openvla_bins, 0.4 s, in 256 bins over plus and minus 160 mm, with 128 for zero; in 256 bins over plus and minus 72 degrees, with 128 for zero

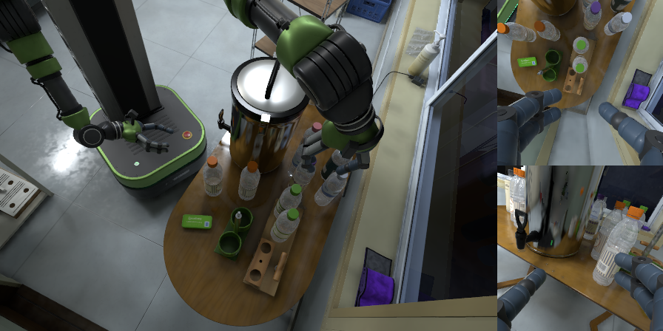R -282 -92 984, 95 22 20, 1 66 -75, 76, tips 0 -47 146, 12 46 147, -12 46 147. L 154 1 562, -9 46 88, 97 24 -3, 41, tips 0 30 145, 12 -29 147, -12 -29 147. Base. Camera 1435, 9 -47 -88

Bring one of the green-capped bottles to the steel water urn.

125 142 153 128 128 128 154 128 128 128 128 128 128 128 128 128 126 141 153 128 128 128 83 128 128 128 128 128 128 128 128 128 128 128 128
